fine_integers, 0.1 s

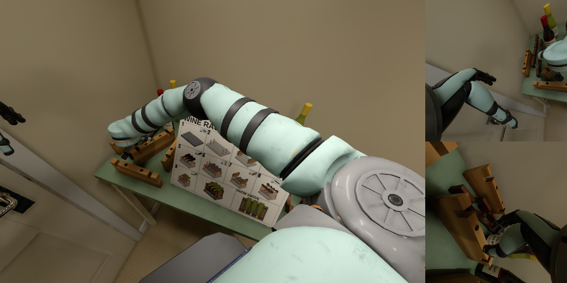R 622 -61 114, 14 -55 -83, 97 25 0, 36, tips 13 15 104, 20 64 105, 5 63 105. L 477 178 378, 0 0 -100, -100 0 0, 81, tips 13 10 103, 18 -89 104, 3 -90 105. Base. Head -32 46. Camera 84 -41 607, 56 -37 -74, -52 -85 2
62246,-6135,11448,16093,20724,-5002,3593,1259,1508,10421,1955,6386,10548,515,6338,10525,47700,17817,37818,22199,-22188,-50,8060,1268,1031,10332,1784,-8903,10426,343,-8953,10525,0,0,0,-5506,7996

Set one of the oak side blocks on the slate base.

62166,-6362,10486,16094,20724,-5005,3641,1272,1439,10413,1958,6382,10550,512,6342,10521,47696,17844,37814,22206,-22197,-76,8060,1268,1031,10332,1784,-8903,10426,343,-8953,10525,-2,-1,0,-5501,7994
